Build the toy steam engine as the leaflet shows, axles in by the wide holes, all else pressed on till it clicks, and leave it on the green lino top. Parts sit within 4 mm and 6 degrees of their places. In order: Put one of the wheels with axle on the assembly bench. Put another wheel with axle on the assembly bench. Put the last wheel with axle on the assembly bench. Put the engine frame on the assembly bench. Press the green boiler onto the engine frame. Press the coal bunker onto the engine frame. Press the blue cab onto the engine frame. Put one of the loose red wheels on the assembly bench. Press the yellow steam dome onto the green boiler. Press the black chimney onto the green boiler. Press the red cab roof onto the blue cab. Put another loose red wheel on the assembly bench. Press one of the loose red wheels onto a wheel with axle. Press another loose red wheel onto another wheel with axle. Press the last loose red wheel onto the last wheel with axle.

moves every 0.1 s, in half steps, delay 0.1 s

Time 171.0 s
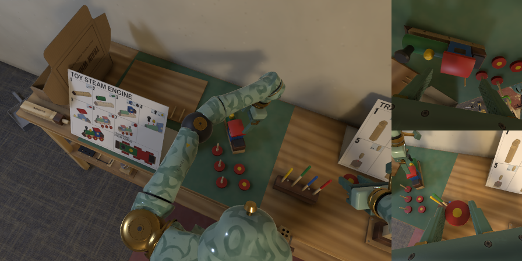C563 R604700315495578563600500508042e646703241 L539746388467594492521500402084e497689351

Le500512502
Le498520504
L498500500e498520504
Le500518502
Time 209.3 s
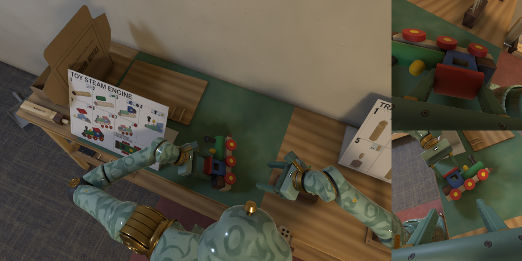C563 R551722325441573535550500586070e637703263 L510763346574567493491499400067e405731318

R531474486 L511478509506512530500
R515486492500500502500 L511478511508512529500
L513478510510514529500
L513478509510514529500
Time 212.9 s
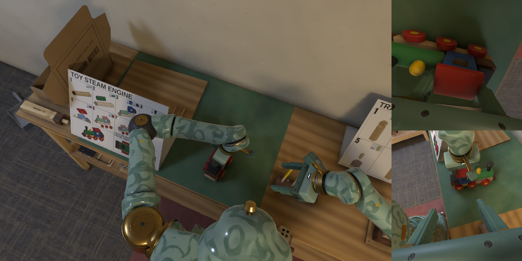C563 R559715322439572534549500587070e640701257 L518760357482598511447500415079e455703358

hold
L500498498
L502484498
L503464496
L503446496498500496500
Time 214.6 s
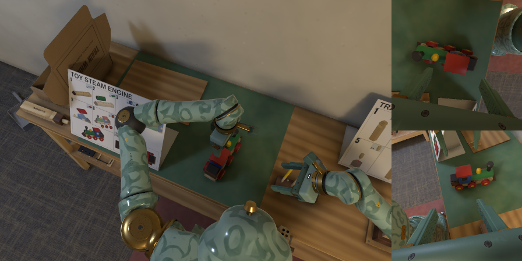C563 R559715322439572534549501587070e640701257 L521728355503600499447501415084e448691357

hold
hold
hold
hold
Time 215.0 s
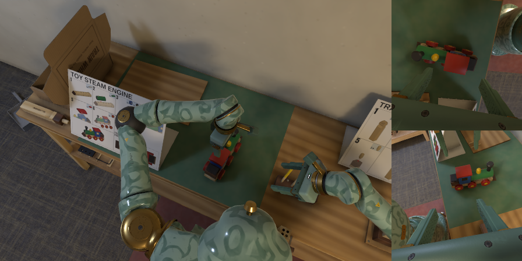C563 R559715322439572534549500587070e640701257 L521728355503600499447501415084e448691357

hold
hold
hold
hold
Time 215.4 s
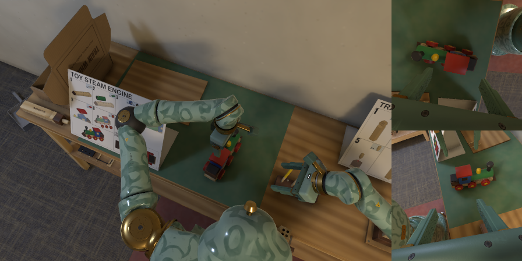C563 R559715322439572534549500587070e640701257 L521728355503600499447501415084e448691357

done
